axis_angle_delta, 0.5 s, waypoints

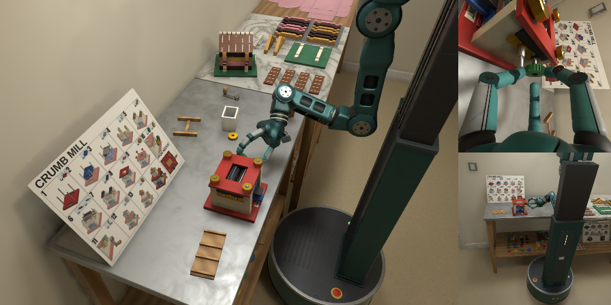R 355 226 943, 51 80 -33, 78 -27 56, 28, tips 0 -26 152, 23 13 152, -13 7 148. Base. Camera 89 965 1700, 28 -67 -69, -92 -39 0

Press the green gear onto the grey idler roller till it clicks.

position: 0.0 0.5 0.0; gripper: 1.3; thumb: 0.0 0.7 -0.2; index: -0.8 -0.6 -0.4; middle: 0.0 0.0 0.0
base: 0.0 0.0 0.0
